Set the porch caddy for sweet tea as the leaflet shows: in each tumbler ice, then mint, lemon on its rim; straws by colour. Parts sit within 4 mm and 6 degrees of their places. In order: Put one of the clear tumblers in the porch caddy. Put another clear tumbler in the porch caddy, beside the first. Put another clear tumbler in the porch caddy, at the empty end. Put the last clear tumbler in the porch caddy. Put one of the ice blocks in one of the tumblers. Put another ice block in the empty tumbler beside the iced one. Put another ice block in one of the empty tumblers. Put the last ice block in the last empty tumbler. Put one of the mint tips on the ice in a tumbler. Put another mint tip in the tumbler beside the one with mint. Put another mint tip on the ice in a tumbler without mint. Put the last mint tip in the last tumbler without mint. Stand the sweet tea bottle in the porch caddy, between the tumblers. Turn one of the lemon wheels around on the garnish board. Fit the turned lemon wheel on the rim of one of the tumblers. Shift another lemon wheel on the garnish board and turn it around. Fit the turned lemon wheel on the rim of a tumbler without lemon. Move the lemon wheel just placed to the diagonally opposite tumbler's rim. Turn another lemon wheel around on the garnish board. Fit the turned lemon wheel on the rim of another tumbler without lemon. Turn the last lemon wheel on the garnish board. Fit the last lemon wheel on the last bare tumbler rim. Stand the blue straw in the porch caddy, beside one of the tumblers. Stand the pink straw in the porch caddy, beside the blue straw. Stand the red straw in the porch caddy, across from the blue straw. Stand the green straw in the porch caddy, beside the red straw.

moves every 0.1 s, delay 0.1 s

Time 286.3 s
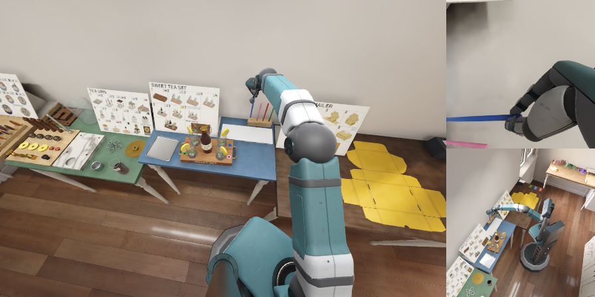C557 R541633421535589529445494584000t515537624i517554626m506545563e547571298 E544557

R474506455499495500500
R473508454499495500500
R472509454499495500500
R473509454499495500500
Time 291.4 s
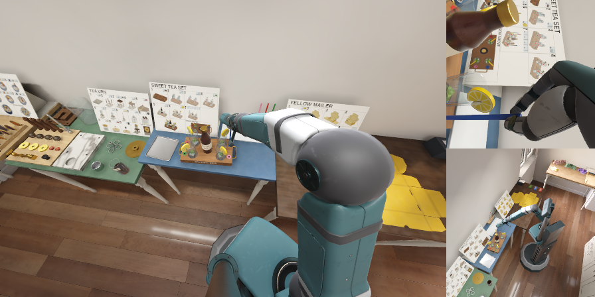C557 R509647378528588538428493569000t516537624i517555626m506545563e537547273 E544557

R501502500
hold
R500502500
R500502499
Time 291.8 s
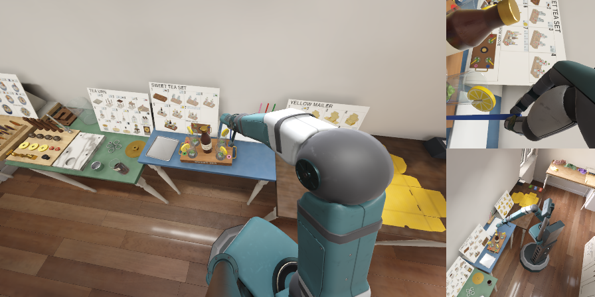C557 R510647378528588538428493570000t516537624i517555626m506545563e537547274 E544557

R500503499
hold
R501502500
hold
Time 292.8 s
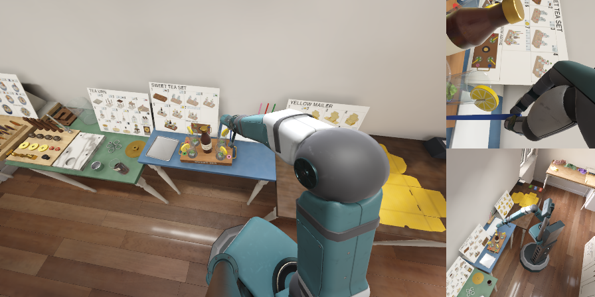C557 R510649378528588538429493570000t516537624i517555626m506545563e537548274 E544557

R500503500
R500503500
R500504500
R500505500
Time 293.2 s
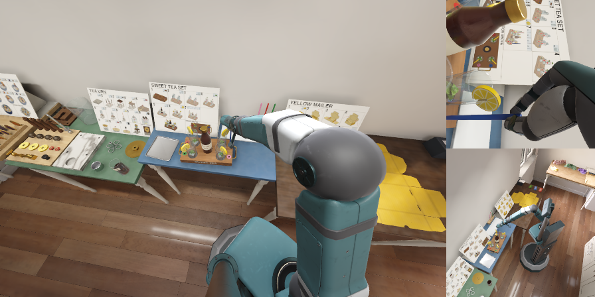C557 R510650378528588538429493570000t516537624i517555626m506545563e537548275 E544557

R499506500t501511497
R499506500
R500506500
R500505500499500499500
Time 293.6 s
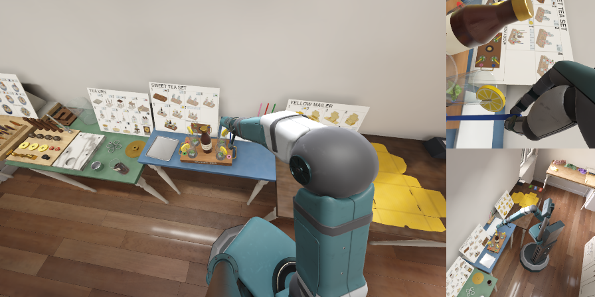C557 R509653378528588538428493569000t516537625i517555626m506545563e536549276 E544557

R500504500
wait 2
R500500500
hold
Rt501506498i501493498
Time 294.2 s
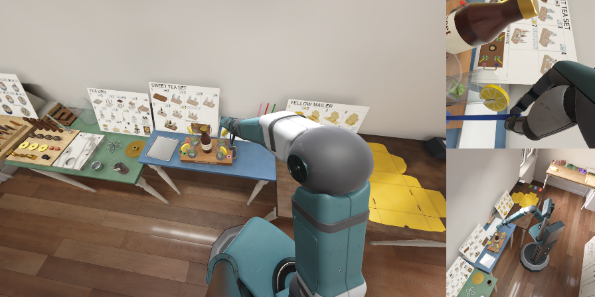C557 R509654379528588537428494569000t516537625i517555626m506545563e536550277 E544557

Rt500501500i500499500
Rt500498500i500502500
Rt500496500i500504500
Rt500494499i499506499m500500502
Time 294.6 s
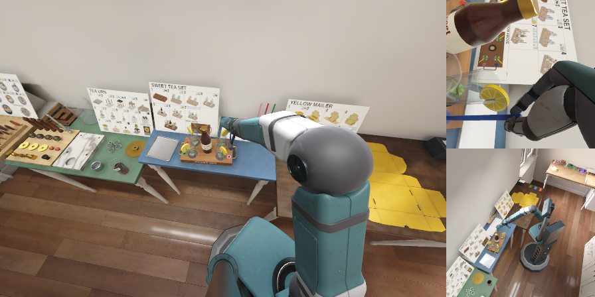C557 R509654379528588537428494569000t515535625i517556626m506545563e536550277 E544557

hold
Rt500499500m500499507
Ri499501500m500499504
R500495499m500498505
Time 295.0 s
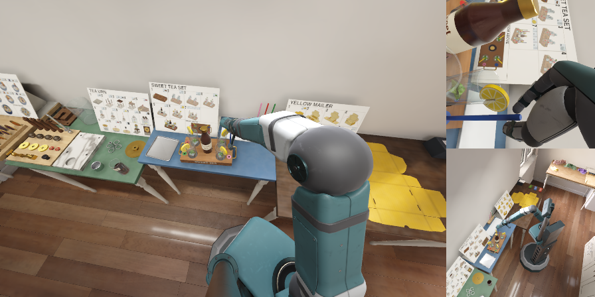C557 R509654379528588537428494569007t515531624i516562625m506544568e536550277 E544557

R500483499m500499504
R501473501t500496500i500504500
R503470503
R510474511500502500500t500496500m500501502
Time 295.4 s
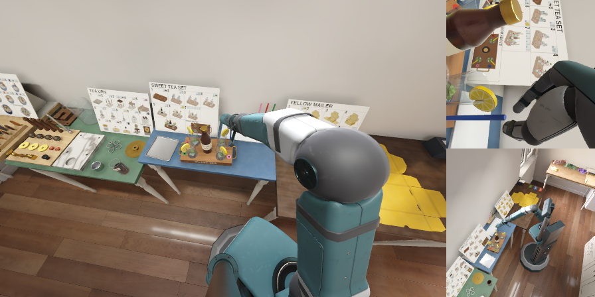C557 R510647379529588537428494569008t515530625i515564625m506543572e537548274 E544557

R522483523500505500500
R534493535500507500500
R543502544500508499500
R547507549501508499500
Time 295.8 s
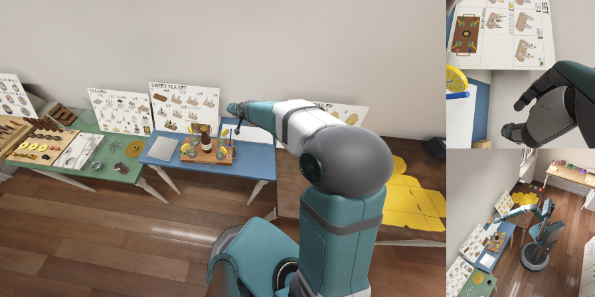C557 R520641390531588535434494575013t515527625i515566626m506543574e540549276 E544557

R549509551501508499500
R549510550501508499500
R550511550501508499500
R547510547501507499500
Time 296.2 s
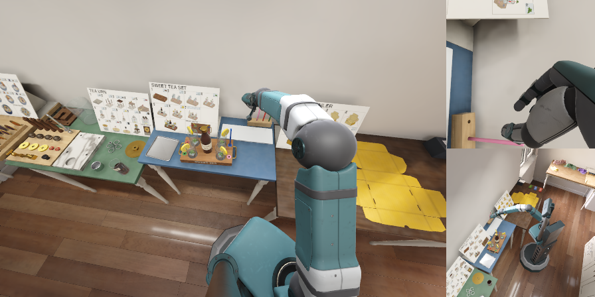C557 R540644411536588530443495582013t515527625i515566626m506543574e545561290 E544557

R541509542501506499500
R533507533502504499500
R523505523502503500500
R513503513501502500500
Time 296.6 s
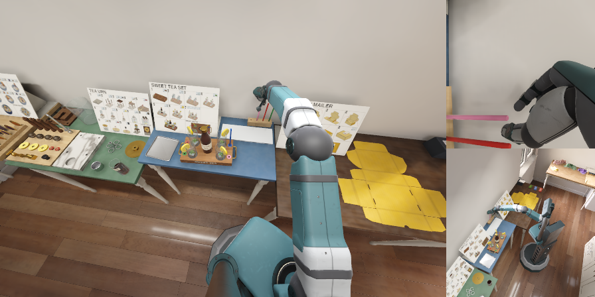C557 R556648427539588528450495586013t515527625i515566626m506543574e551579302 E544557

R506501505
hold
hold
hold
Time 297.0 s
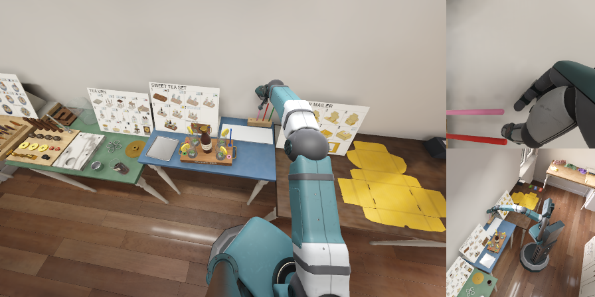C557 R559648429539588528451495587013t515527625i515566626m506543574e553584304 E544557

R498506499
R496512499500499500500
R494515498
R495514499
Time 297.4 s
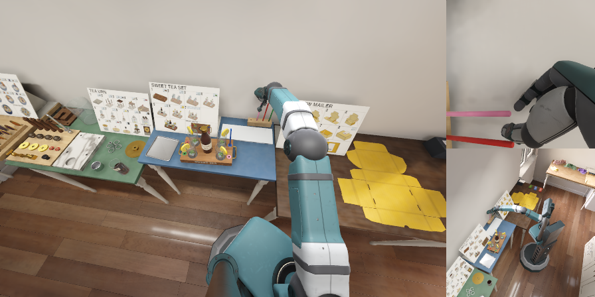C557 R557652429539587528450495586013t515527625i515566626m506543574e552584305 E544557

R497509499
hold
hold
Rt500507500i500495500
hold
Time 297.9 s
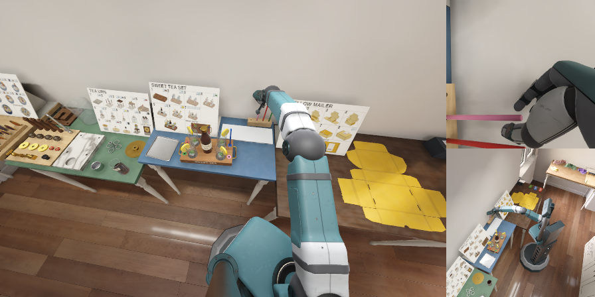C557 R556655428539588528450495586013t515527625i515566626m506543574e552585305 E544557

Ri500494500
Rt500506500i501494500
Rt500505500i501494500
Rt500505500i501494500
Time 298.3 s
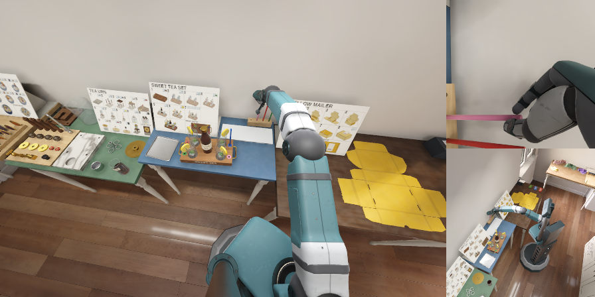C557 R556655428539588528450495586002t515535625i516560626m506543574e552585305 E544557

Rt500502500
Rt500505498i500495498
Rt501509496i501492496m500500497
Rt501512496i501490496
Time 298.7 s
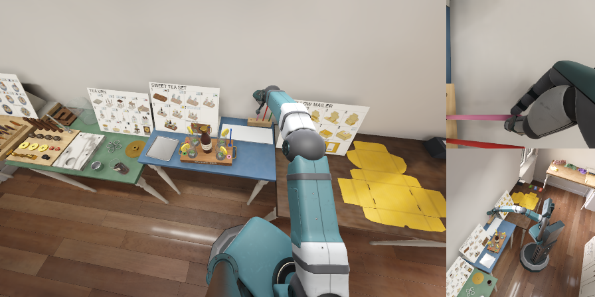C557 R556655429539588528450495586000t515537625i516556626m506543574e552585305 E544557

Ri502490496m500500497
Rm500500497
Rm500500497
Rm500500497
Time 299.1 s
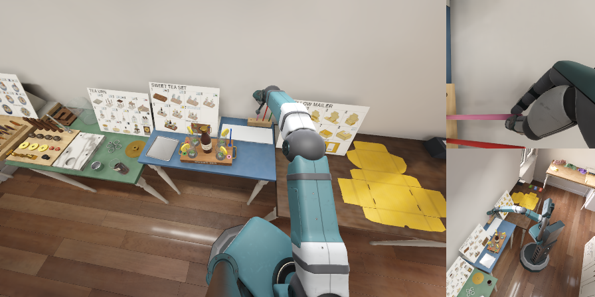C557 R556655428539588528450495586000t515538624i516556625m507544570e552585305 E544557

hold
R500499499m500500497
R500493499
R501486500
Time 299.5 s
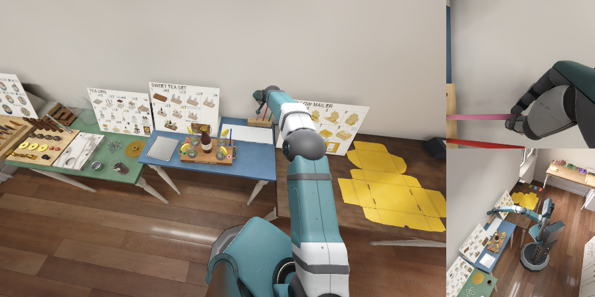C557 R556655428539588528450495586000t515538624i517556625m507544566e552585305 E544557

R501481500m500500497
R500481500
R500481500
R500481500m500501499
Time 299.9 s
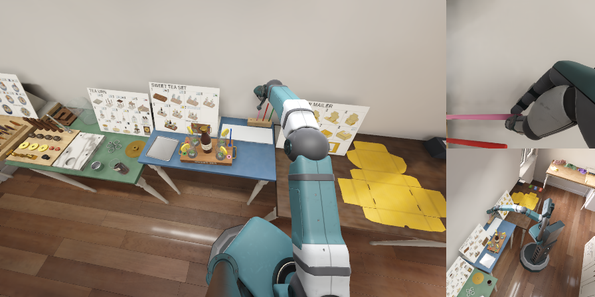C557 R556647428539588528450494586000t515538624i517556625m507544563e552583304 E544557

R500479500
R500477498
R496476493500499500500
R492478485
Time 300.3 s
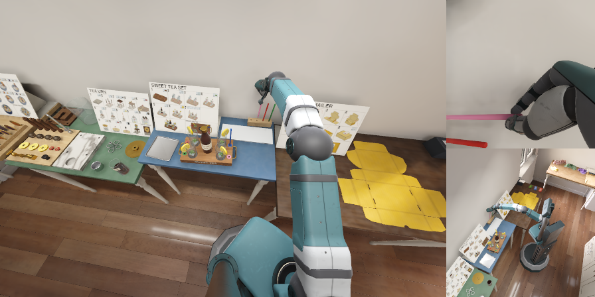C557 R556638428539587528450494586000t515538624i517556625m507545563e552580302 E544557

R485484473500498500500
R479492463500497500500
R474499456500496500500
R472504452499495500500
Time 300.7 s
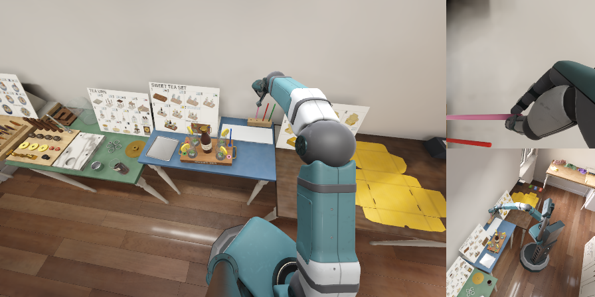C557 R549632416538587531446494584000t515538624i517556625m507545563e550565294 E544557

R471506451499495500500
R471506451499495500500
R470507451499494500500
R470507451499494500500
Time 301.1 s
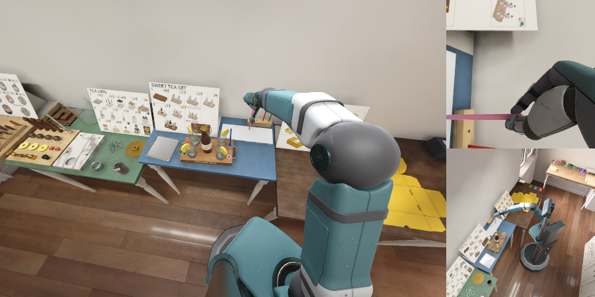C557 R537635395536587534440494580000t515538624i517556625m507545563e546551280 E544557

R470508451499494500500
R471507452499494500500
R471507452499493500500
R471507453499493500500
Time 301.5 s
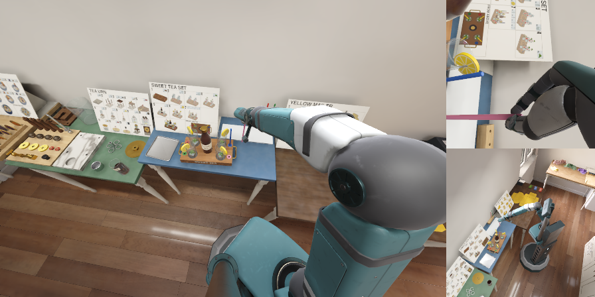C557 R525638375533587537433494574000t515538624i517556625m507545563e543542267 E544557

R475506460499494500500
R479505468499495500500
R484505480499496500500t502510497
R487506490499497500500
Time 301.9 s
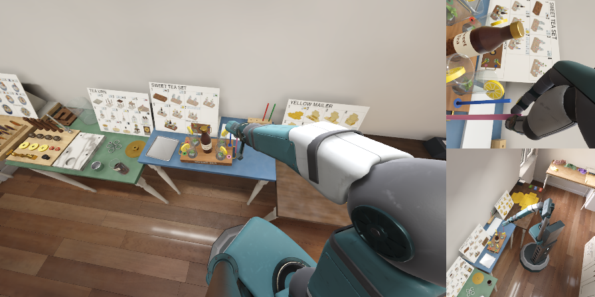C557 R515640359529587539427494568000t515538624i517556625m507545563e542538257 E544557

R486509497500497500500t502509497i501492497
R485511500500497500500t501506498i500495499
R487511500t501505498i500496499m500500502
R489509500500498501500m500499503
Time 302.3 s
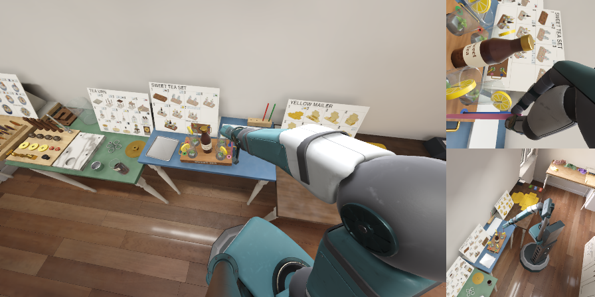C557 R510644358528587540424495565000t516538624i516557626m507545563e540538258 E544557

R493504500t501504499
Ri501494498m500500502
hold
R500500500
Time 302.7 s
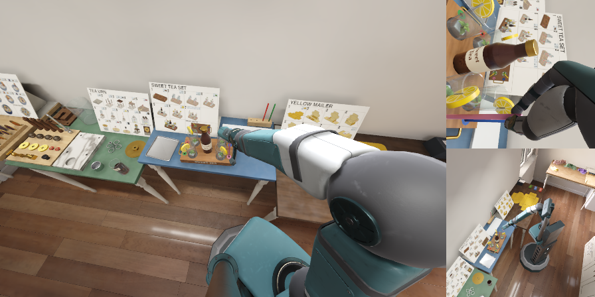C557 R507646358527587541423494564000t516537624i516556626m507544566e539539260 E544557

R500501500t501506498
R501502500t500506498
R502503499500501500500i501494498m500500499
Rt500506498
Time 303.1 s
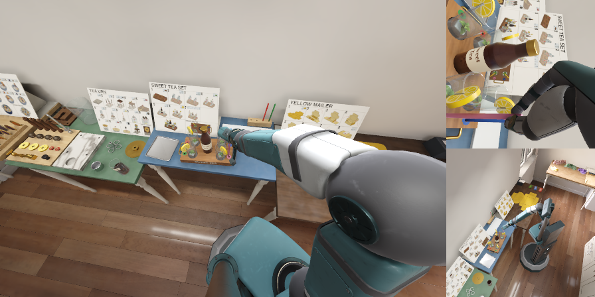C557 R507646358527587540423494564000t516538624i516556626m507544566e539539260 E544557

hold
R500500500500500500500t500507498
Ri501493498m500500499
hold
Rm500500499
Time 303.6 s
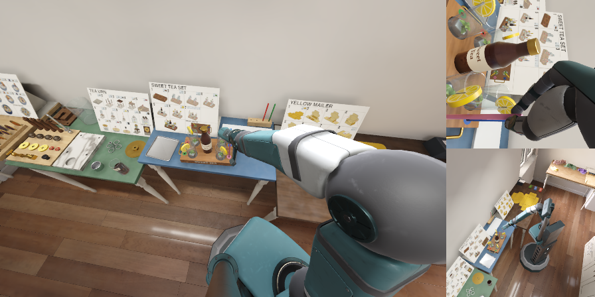C557 R508647358527588540424494564000t516538624i516556626m507544565e539540261 E544557

R501501500m500500499
R501502500i501492497
R500502500t500508497m500500499
R500502500
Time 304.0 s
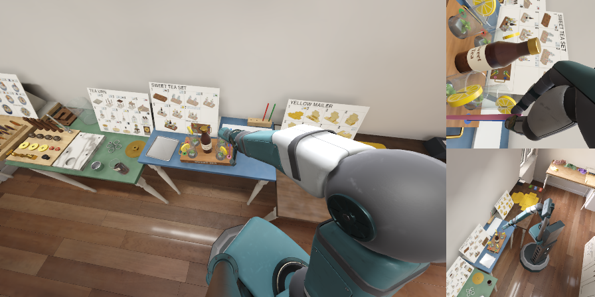C557 R508647358527587540424494564000t516538624i516556626m507545564e539540261 E544557

R500502499m500500499
R500503499
Ri501491497
R500502500t501509498
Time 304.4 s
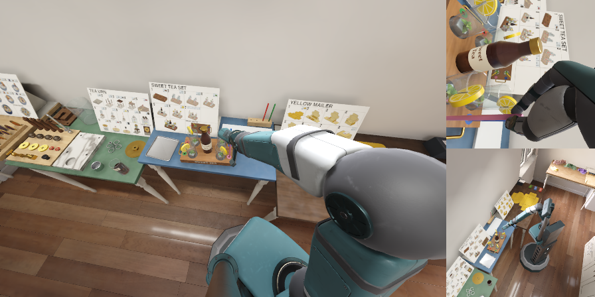C557 R508648358527587540424494564000t515538624i516556625m507545563e538540261 E544557

Rt502510497i502490496
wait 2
R501498500
R501496500
R500496500
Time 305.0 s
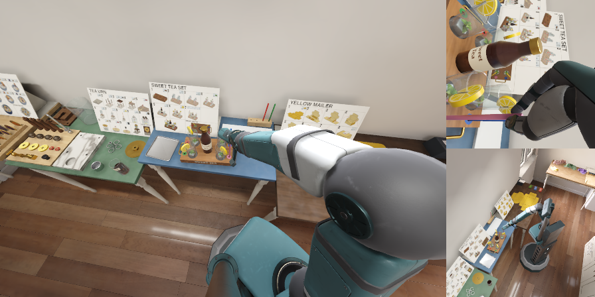C557 R508648358527588540424494564000t516538624i516556625m507545563e539540261 E544557

hold
R500499500
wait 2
R500499500
R500499501
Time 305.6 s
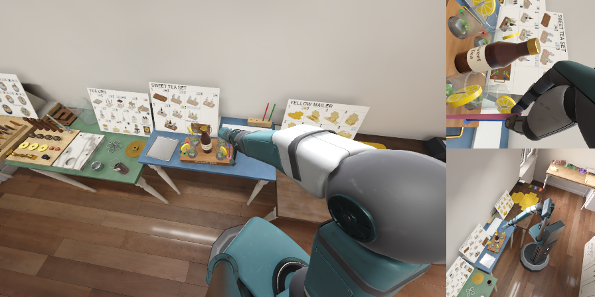C557 R508647358527588540424494564000t516538624i516556625m507545563e539540261 E544557

hold
R500501501
R500502500
R500503500
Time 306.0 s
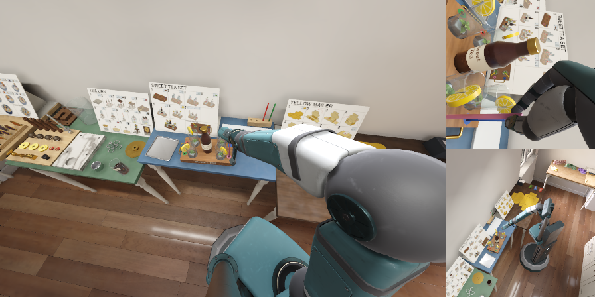C557 R508647358527588540424494564000t516538624i516556625m507545563e539540261 E544557

hold
R500502500
R500502500
R500502500
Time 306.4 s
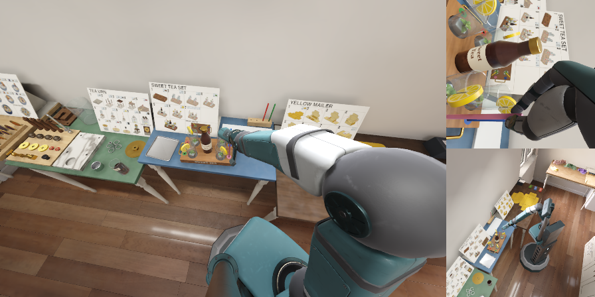C557 R508648358527587540424494564000t516538624i516556625m507545563e538540262 E544557

hold
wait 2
R501501499
R501502499
R500502500
